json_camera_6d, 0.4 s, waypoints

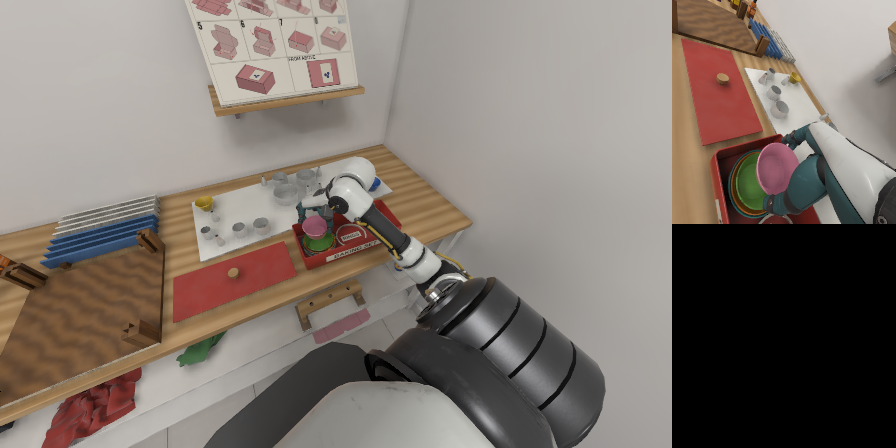R -59 1 662, -2 66 75, -89 -35 29, 78, tips 15 2 125, 23 97 127, 6 93 125, -10 42 58, -22 42 52. Base. Camera 608, 2 -66 -75
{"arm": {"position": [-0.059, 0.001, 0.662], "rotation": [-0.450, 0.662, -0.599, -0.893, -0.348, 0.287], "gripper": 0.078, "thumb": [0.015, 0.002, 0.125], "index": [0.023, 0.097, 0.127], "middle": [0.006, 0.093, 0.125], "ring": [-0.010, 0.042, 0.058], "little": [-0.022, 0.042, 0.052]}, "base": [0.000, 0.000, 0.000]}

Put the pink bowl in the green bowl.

{"arm": {"position": [-0.053, 0.018, 0.674], "rotation": [-0.458, 0.659, -0.597, -0.889, -0.354, 0.291], "gripper": 0.063, "thumb": [0.015, 0.007, 0.125], "index": [0.024, 0.100, 0.126], "middle": [0.006, 0.088, 0.125], "ring": [-0.010, 0.042, 0.058], "little": [-0.021, 0.041, 0.053]}, "base": [0.000, 0.000, 0.000]}
